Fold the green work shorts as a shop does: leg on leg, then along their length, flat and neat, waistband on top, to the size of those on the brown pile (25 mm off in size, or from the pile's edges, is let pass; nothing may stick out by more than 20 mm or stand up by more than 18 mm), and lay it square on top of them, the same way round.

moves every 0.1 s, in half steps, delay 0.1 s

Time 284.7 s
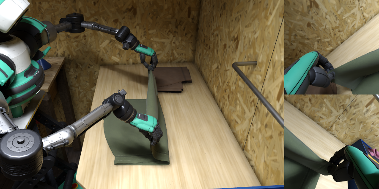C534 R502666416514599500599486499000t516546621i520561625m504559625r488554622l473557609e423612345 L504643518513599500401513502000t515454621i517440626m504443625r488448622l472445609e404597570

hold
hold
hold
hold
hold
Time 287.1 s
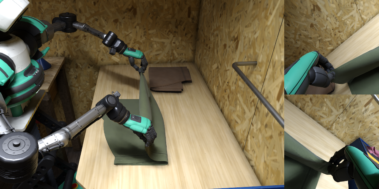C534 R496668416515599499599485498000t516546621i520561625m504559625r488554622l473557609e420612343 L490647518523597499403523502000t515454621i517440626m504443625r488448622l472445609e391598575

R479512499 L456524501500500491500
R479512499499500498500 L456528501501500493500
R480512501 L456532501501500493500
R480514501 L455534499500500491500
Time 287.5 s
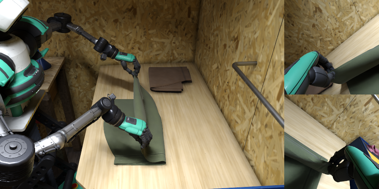C534 R493670416516599500599484498000t516546621i520561625m504559625r488554622l473557609e418613342 L483651519528596500404528501000t515454621i517440626m504443625r488448622l472445609e382599578

R480514501499500498500 L458536500500500491500
R480516501 L461536501500500491500
R482516500501500497500 L462538500500500491500
R484516499 L464540499498500492500
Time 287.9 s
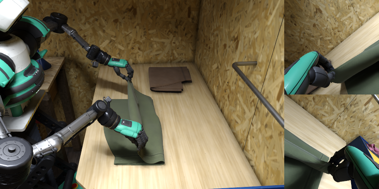C534 R488673416518598499598482499000t516546621i520561625m504559625r488554622l473557609e416615341 L473659519535594500406535501000t515454621i517440626m504443625r488448622l472445609e375599579

R484518499e496494497 L467544500498500492500
R485518501e504484500 L471544500500500491500
R486516507501500497500e522460505 L473542500500500491500
R487518504e534440510 L476542501500500491500
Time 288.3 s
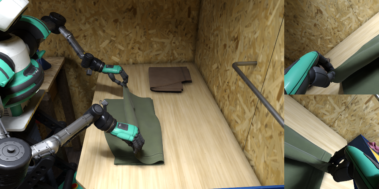C534 R485677416518598500598482499000t516546621i520561625m504559625r488554622l473557609e416614340 L467667519540592499408540501000t515454621i517440626m504443625r488448622l472445609e372600579

R489514505e543422519 L479540501501500493500
R489514501500500500500e545414529 L482538500499500494500
R488516503e549412541 L484538499499502494500
R490516498499500498500e544420550 L485536501499500494500
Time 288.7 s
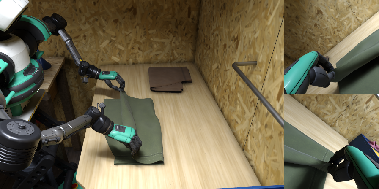C534 R483681417520598500598480499000t516546621i520561625m504559625r488554622l473557609e424599344 L462676519546589499411546501000t515454621i517440626m504443625r488448622l472445609e373602579

R491512500e542422560 L487532502501500493500
R495510498l500499500e537430562 L491526500
R496508497e523456542 L494520501
R501500497e509480518 L499504498499500498500
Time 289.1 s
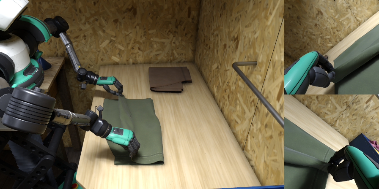C534 R481684416521598500598479499000t516546621i520561625m504560625r488554622l473557609e432584355 L460683519550587499413550502000t515454621i517440626m504443625r488448622l472445609e375605578

L499500498
hold
hold
hold
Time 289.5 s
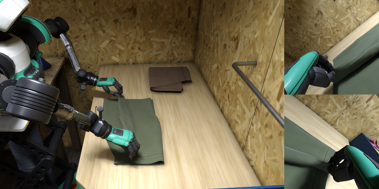C534 R481684416521598500598479498000t516546621i520561625m504560625r488554622l472556609e433581358 L459684519550586499414550501000t515454621i517440626m504443625r488448622l472445609e375606578

Ri500481493e497506495 L501500502501500502500
Rt501514494i500486495m501494498r500502500l500502500e496512491 L501500502500500504500t503485494i503518494m500505498r500498500l500498500
R499500498501500502500t499497500i500495498m501499499r500506500l500506500e494512487 L502498499501500506500t501503501i503507498m500499500r500493500l500494501
R499502498t498488503i500500499m500501500r500507500l500506500e494512487 L501498497501500506500t500511503i503501499m500498500r500493500l500493500
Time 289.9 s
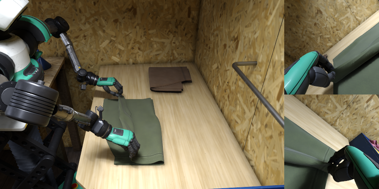C534 R481684416521598500598479498000t517546621i521561625m504560625r488555622l472557609e433582357 L460684519549587499413549501000t515454622i518440626m504443625r488446622l472444609e375605578

R499504498499500503500t498481503i500505500m500506500r500508500l500507500e494516487 L500500500501500506500t499518503i502494499m500492500r500489500l500490500
Rt499486503i500504501m500504501r500504500l500504500e494512487 L501496502500500504500t499512502i502497500m500497501r500497500l501498500
R500498500499500503500t500490501i500507501m500507501r500507500l500508500 L500498500501500506500t500509500i501494500m500495500r500495500l501495500
R500502500t500498500i500502500m500502500r500503500l500504500e495512489 L499502498499500507500t500502500i500498500m500498500r500498500l500498500
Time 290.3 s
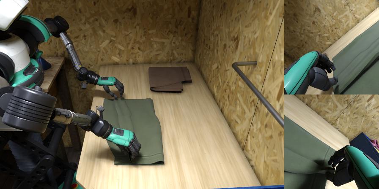C534 R481684416519598499598481499021t515528625i521564625m504564625r488564622l472565609e432585354 L459684519545589500411545502018t515470625i521437625m504437625r488437622l472436609e375604578

R503498501501500502500t500495500i500507500m500506500r500507500l500508500e492516488 L502498499499500507500t500506500i500493500m500493500r500492500l500492500
Rt500499500i500501500m500501500r500501500l500502500e491518486 Lt500502500i500497500m500497500r500497500l500497500
R499500498501500502500t500495500i500506500m500506500r500506500l500506500 L500500500500500504500t500506500i500493500m500493500r500493500l500493500
Rt500499500i500501500m500501500r500501500l500501500e496510491 L500502500501500506500t500502500i500498500m500498500r500498500l500498500
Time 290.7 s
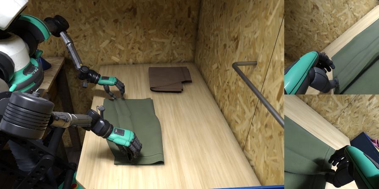C534 R481684416517598500598483498030t515524625i521569626m504569626r488569622l472572609e430587352 L460684519541591499409541502028t515475624i521432625m504432625r488431622l473430609e375603578

R500500500501500502500t500494500i500506500m500506500r500507500l500506500e495510489 L503498501501500506500t500507500i500494500m500494500r500494500l500493500
Rt501498500i500501500m500501500r500501500l500501500e493518490 L500500500501500506500t500502500i500498500m500498500r500498500l500498500
R503496501501500502500t501494500i500506500m500506500r500506500l500506500 L500496500500500504500t500507500i500493500m500493500r500493500l500493500
R500498500t500499500i500501500m500501500r500501500l500501500e495510494 L500498500500500504500t500502500i500498500m500498500r500498500l500498500
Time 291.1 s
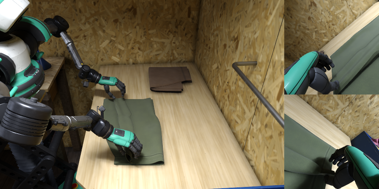C534 R481685416516599500599484498039t515520625i521574626m504574626r488574622l472576610e429590350 L460684519537593500407537502039t514480624i521426625m504426625r488426622l472424609e375604578

R497504499499500503500t500494500i500506500m500506500r500506500l500506500e494518492 L500502500499500507500t501507500i500494500m500494500r500494500l500494500
Rt500498500i500501500m500501500r500501500l500501500e493516490 L502500499501500506500t501502500i500498500m500498500r500498500l500498500
Rt500494500i500506500m500506500r500506500l500506499 L503498501501500506500t500507500i500493500m500493500r500493500l500494500
R500502500499500503500t500490500i500510500m500510500r500510500l501507500e495514494 L500502500501500506500t500511500i500490500m500490500r500490500l500490499
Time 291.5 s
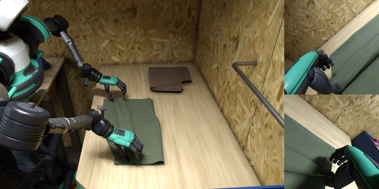C534 R481685416515599500599485498048t515515625i521578626m504578626r488579622l472581610e428592349 L460685519533594500406533502049t515485624i521421625m504421625r488420622l472418610e375603578

Rt500487500i500513500m500513500r500513500l501509499e494512492 Lt500512500i500488500m500488500r500488500l500489498
hold
Rl500504498
hold
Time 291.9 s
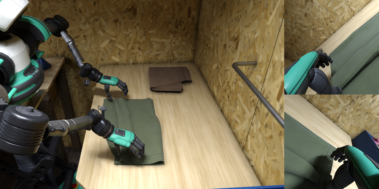C534 R481685416514599499599486499074t515503625i521591626m504591626r488592622l473589609e427594348 L460685519531595500405531502074t515498624i521408625m504408625r488408622l472406608e376603578

hold
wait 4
R494496516501500506500t500497500i500503500m500503500r500503500l499506498 L505496491500500509500t500503500i500497500m500497500r500497500l500498499
R489492532502500513500t500496500i500504500m500504500r500504500 L511494481500500518500
R487490542501500515500t500495500i500505500m500505500r500505500l499507497 L516492477501500524500t500505500i500495500m500495500r500495500l500496498
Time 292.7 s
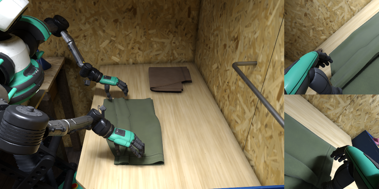C534 R480685417512599500599488498077t515501625i521592626m504593626r488593622l473591608e428594348 L460685518529596500404529502077t515499624i521407625m504407625r488407622l472406607e376603578

R487492542501500515500 L516492477501500524500t500502500i500498500m500498500r500498500
R485492543501500515500t500496500i500504500m500505500r500505499l500505498 L515490475501500524500t500505500i500495500m500495500r500495500l500493497
R485490543499500516500t500497500i500504500l500505498e523484533 L513490476500500522500t500503500i499498500m500497500r500497500l499495498
R485490543499500516500t500495499i500505499m500505499r500505500l500506497e522484536 L513492476500500522500t500505499i499497500m500494500r500494500l499494497e542496491
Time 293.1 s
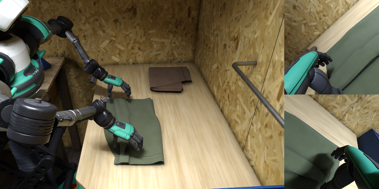C534 R477683425502600500600498498089t515495625i521598626m504598626r488599622l472597606e432592354 L462683513513599500401513502087t515504624i522402625m504402625r488402622l473404606e383605577

R487490542501500515500 L514494478501500524500t500502500i500498500m500497500r500497500
R487492542502500517500t500495499i500504499m500505500r500505500l499504498 L514492478501500524500t500505499i500494499m500494500r500494500l500495497
R486494540502500517500 L511494477501500524500
R491502531501498515500 L509502482501500520500
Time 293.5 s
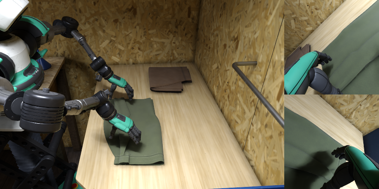C534 R474681434490600500600510498096t515490624i521604625m504604625r487605622l472603603e436590361 L464682509496600500400496502096t515510624i521397625m504397626r487396622l472399604e392604574

R494512520500500513500 L507510488501500515500
R496516515501500511500 L506516490500500513500
R497516512501500511500 L506516490500500513500
R495518513501500511500 L505516491501500515500
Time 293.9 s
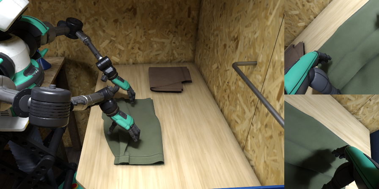C534 R472683439481598500598519498096t515488623i521606624m504606626r487607621l471604602e439591365 L465684506483599500401483502096t515512623i521394624m504394626r487393622l473398603e399605571

R496518515500500513500 L505516491501500515500
R496518515500500513500 L505516491500500513500
R496516515501500511500 L503514492500500513500
R489510510501500506500 L493510495500500509500
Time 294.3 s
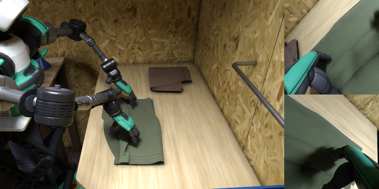C534 R471687442472596500596528498096t515487623i521606624m504606626r487607621l471604602e440593369 L466687504473596501404473502096t515512623i521394624m504394626r487393622l473398603e404606568

R484502503 L483504497
R478500500 L476500501
R478500500 L476498501
R479500501 L476500501
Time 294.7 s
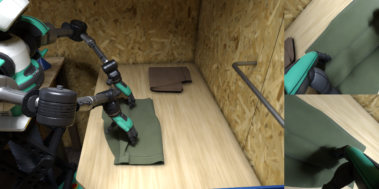C534 R468688443469595500595531498096t515487623i521606624m504606626r487607621l471604602e440594369 L463688503469595501405469502096t515512623i521394624m504394626r487393622l473398603e404607568

R480500501 L478500500
R480500501 L478500500
R479498499 L476500501
R478498500 L476500501
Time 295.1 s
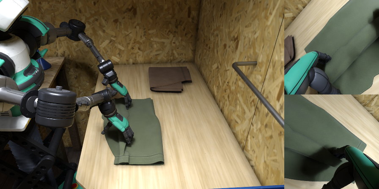C534 R464688443469595501595531498096t515487623i521606624m504606626r487607621l471604602e440594369 L459688503469595501405469502096t515512623i521394624m504393626r487393622l473398603e401607569

R480498501 L478500500
R487500502 L487500500
hold
L500498500
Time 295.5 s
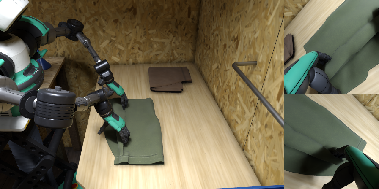C534 R460688444469595500595531498096t515487623i521606624m504606626r487607621l471604602e440594368 L454688503469595501405469502096t515512623i521394624m504393625r487393622l473398603e399607571

hold
R497500499 L497498499
R491500500 L489500501
R484500499 L482500500
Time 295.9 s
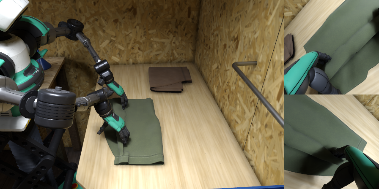C534 R460688444469595500595531498096t515487623i521606624m504606626r487607621l471604602e440594368 L454688503469595501405469502096t515512623i521394624m504393625r487393622l473398603e399607571

R480498501 L478500500e492492506
R479498499e500494500 L476500501
R479500499 L476500501
R479500501 L476500501
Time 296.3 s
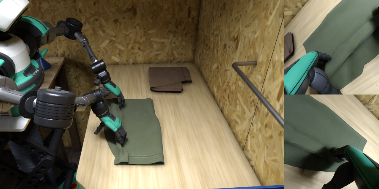C534 R456688443469595501595531498096t515487623i521606624m504606626r487607621l471604602e440594368 L450688503470595501405470502096t515512623i521394624m504393625r487393622l473398603e397606572

R479500501 L476500501
R480500501 L476500501
R479500499 L476500501
R479500499 L476500501
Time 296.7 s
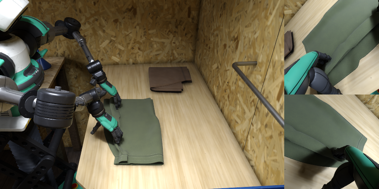C534 R452688444469595500595531498096t515487623i521606624m504606626r487607621l471604602e440594368 L445688503469595501405469502096t515512623i521394624m504393625r487393622l473398603e394605573

R478500500 L478500500
R480500501 L478500500
R480500501 L479500501
R479498501 L476500501
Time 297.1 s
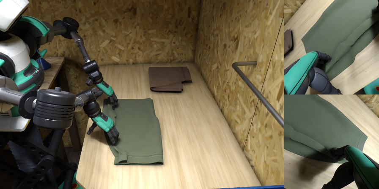C534 R447688443469595500595531498096t515487623i521606624m504606625r487607621l471604602e440594368 L440688504469595501405469502096t515512623i521394624m504393625r487393622l473398603e391605574

R479498501 L476500501
R479500499 L476500501
R479500499 L476500501
R480500501 L476500501
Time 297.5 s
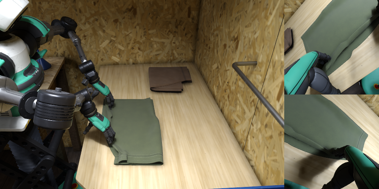C534 R443688443469595500595531498096t515487623i521606624m504606626r487607621l471604602e440595368 L435688504469595501405469502096t515512623i521394624m504393625r487393622l473398603e388605575

R479500501 L478500500
R480500501 L476500501
R479500499 L475500499
R479500499 L478500500
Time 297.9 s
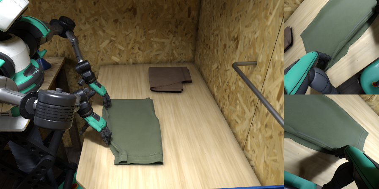C534 R440688444469595501595531498096t515487623i521606624m504606626r487607621l471604602e440595368 L431688504469595501405469502096t515512623i521394624m504393625r487393622l473398603e385605576

R487500500 L487500500m500501500
hold
L500500500
hold
hold
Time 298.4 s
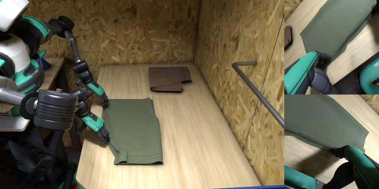C534 R437688444469595500595531498096t515487623i521606624m504606626r487607621l471604602e440596368 L428688504469595501405469502096t515512623i521394624m504394625r487393622l473398603e384604577

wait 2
R508484489 L505490491
R516466479 L509480482
R520458473 L513474476
R521462470 L514476473
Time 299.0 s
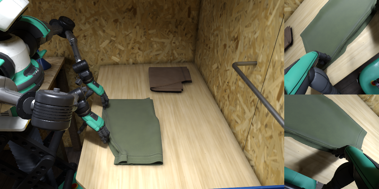C534 R438685442469595500595531498096t515487623i521606624m504606626r487607621l471604602e439593365 L429686502469595500405469502096t515512623i521394624m504394625r487393622l473398603e385605576

R536474465 L518484465
R553488459 L524494457
R562498454 L528500451e566512471
R564500454 L529500449
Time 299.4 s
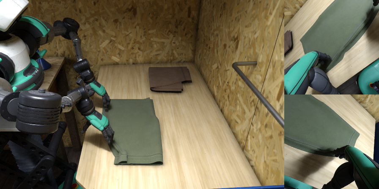C534 R446680435469595501595531498096t515487623i521606624m504606626r487607621l471604602e434589357 L433683495469595501405469502096t515512623i521394624m504394625r487393622l473398603e394607573

R562500453e480486472 L527500449
R562500453 L525500450
R562498454 L525500450
R560500458 L526500452
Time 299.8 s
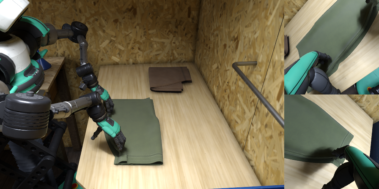C534 R459680425469595501595531498096t515487623i521606624m504606626r487607621l471604602e430587351 L438684485469595501405469502096t515512623i521394624m504394625r487393622l473398603e406610566

R543510470 L519506462
R524520484 L511512472
R514524493 L506514480
R512524497 L505516482e516504481
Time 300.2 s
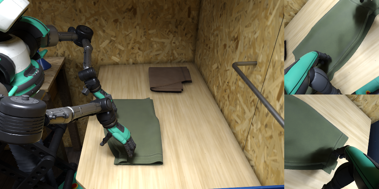C534 R468682419469595501595531498096t515487623i521606624m504606626r487607621l471604602e428588349 L442685477469595501405469502096t515512623i521394624m504394625r487393622l473398603e414613559

R513526496 L507516481
R513524494 L507514481
R500518496 L498510487
R488504499 L491502495
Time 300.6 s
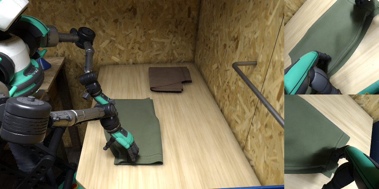C534 R471687418469595500595531498096t515487623i521606624m504606626r487607621l471604602e430590351 L443688473469595501405469502096t515512623i521394624m504394625r487393622l473398603e417614555

R479500501 L487500500
R478498500e489512486 L485500501
R478500500e488518484 L487500500
R479500499e489516486 L488500497
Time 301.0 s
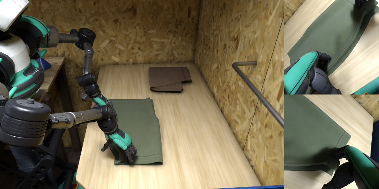C534 R467688418469595500595531498096t515487623i521606624m504606625r487607621l471604602e429591349 L441688472469595501405469502096t515512623i521394624m504394625r487393622l473398603e417615555

R479502499e494506492 L488500497
R480500501e495502494 L488498499
R480500501 L487500500
R480500501 L487500500
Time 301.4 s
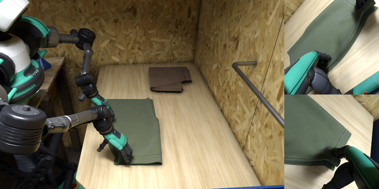C534 R464688417469595501595531498096t515487623i521606624m504607625r487607621l471604602e427593347 L439688472469595501405469502096t515512623i521394624m504394625r487393622l473398603e417616555

R478500500 L486500498
R478502500 L486500498
R479502499 L487500500
R480500501 L488500499
